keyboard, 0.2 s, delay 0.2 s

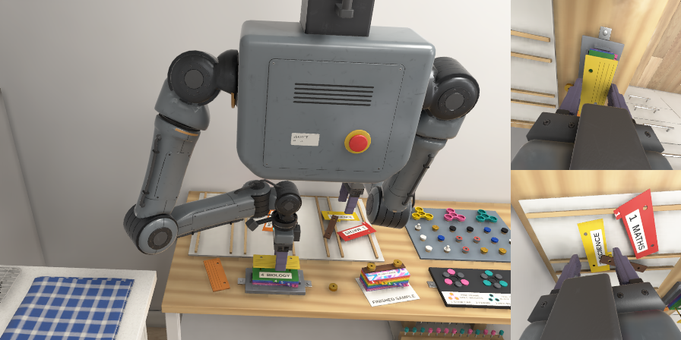R 354 867 1269, -10 99 0, 14 1 -99, 62. L 108 843 948, 0 100 0, 0 0 -100, 49. Base. Camera 1692, 2 51 86, 100 -5 0

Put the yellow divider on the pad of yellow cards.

R> a2 f17 w1 q1 l1 L> f6 s1 x5
